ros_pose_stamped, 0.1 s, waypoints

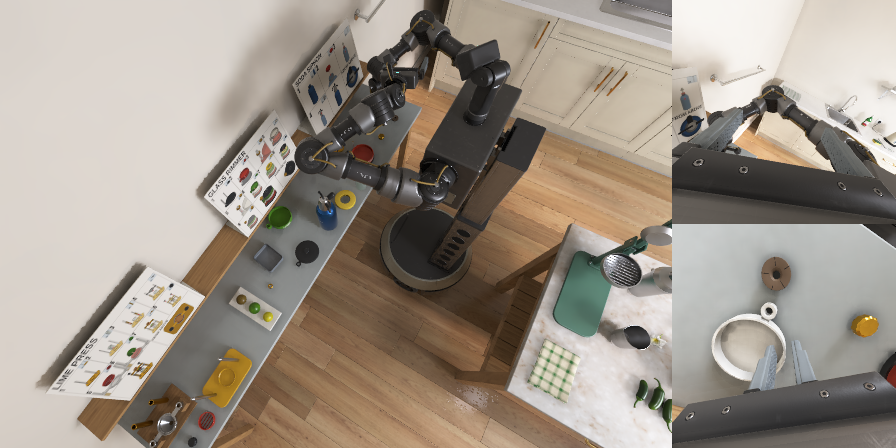R 512 -258 843, -1 0 -100, -63 78 0, 22. L 327 -82 1390, 17 -97 -18, -96 -21 20, 110. Base. Camera -6 811 2250, 25 -30 -92, -85 -52 -7
right_pose: {position: {x: 0.5120, y: -0.2577, z: 0.8433}, orientation: {x: 0.332, y: -0.943, z: 0.000, w: 0.003}}
right_gripper: {position: 0.0221}
left_pose: {position: {x: 0.3274, y: -0.0816, z: 1.3902}, orientation: {x: 0.639, y: -0.429, z: 0.445, w: 0.459}}
left_gripper: {position: 0.1100}
base: {forward: 0.0000, left: 0.0000, turn_left: 0.000}

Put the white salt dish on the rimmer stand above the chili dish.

right_pose: {position: {x: 0.5121, y: -0.2583, z: 0.8201}, orientation: {x: 0.336, y: -0.942, z: 0.001, w: 0.002}}
left_pose: {position: {x: 0.3267, y: -0.0818, z: 1.3908}, orientation: {x: 0.638, y: -0.429, z: 0.445, w: 0.459}}
base: {forward: 0.0000, left: 0.0000, turn_left: -0.001}
